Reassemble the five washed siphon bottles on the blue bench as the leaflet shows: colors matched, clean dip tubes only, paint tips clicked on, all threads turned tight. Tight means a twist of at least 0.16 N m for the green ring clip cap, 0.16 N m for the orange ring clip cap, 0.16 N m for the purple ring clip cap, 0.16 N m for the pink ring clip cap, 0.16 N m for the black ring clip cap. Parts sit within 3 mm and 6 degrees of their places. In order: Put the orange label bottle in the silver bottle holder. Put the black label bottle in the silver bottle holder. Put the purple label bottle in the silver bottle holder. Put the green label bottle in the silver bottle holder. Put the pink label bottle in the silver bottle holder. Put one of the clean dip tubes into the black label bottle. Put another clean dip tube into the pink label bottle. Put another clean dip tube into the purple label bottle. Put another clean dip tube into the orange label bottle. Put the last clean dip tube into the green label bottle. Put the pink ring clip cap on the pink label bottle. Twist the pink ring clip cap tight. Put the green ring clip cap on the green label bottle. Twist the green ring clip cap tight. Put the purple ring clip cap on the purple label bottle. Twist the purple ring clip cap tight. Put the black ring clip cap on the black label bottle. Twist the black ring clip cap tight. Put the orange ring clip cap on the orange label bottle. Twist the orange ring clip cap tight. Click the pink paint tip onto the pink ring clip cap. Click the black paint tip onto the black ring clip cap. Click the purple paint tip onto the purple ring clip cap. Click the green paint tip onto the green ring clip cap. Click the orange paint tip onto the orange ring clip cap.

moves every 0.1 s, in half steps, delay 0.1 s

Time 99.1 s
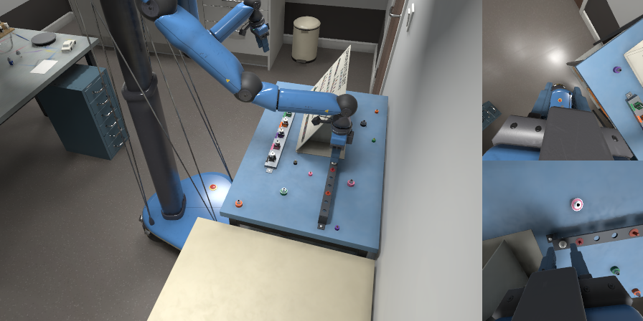C545 R578735485500600500469500405030e500663496 L521712650522597511544500410041e441686611

R502502501
R501512498
R501524498
R498526499
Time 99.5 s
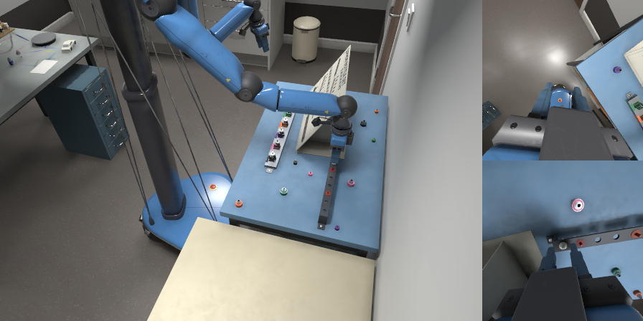C545 R578738485500600500469500405030e500662496 L521712650522597511544500410041e441686611

R500520500
R500510500
hold
hold
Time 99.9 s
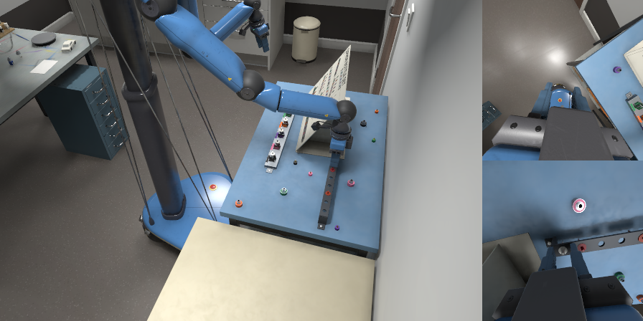C545 R578741485500600500469500405030e501661496 L521712650522597511544500410041e441686611

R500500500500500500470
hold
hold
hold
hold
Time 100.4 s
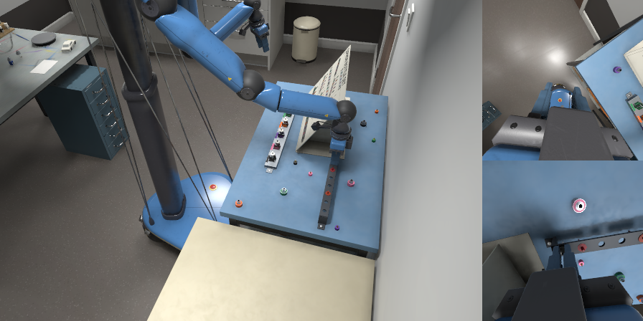C545 R578741485500600500469500405005e501661496 L521712650522597511544500410041e441686611

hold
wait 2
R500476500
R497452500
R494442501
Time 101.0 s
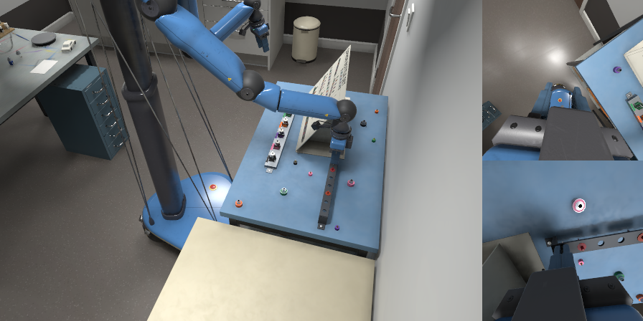C545 R578739485500600500469500405004e501661496 L521712650522597511544500410041e441686611

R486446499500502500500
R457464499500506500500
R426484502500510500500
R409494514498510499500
